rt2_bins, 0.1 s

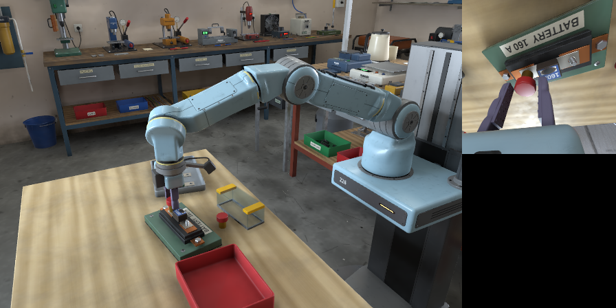R 755 -10 930, 0 1 -100, -2 100 1, 40. Base. Camera 945 729 1399, -38 -82 -42, -90 43 -2

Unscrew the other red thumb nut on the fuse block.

0 131 127 128 128 129 86 111 128 128 128
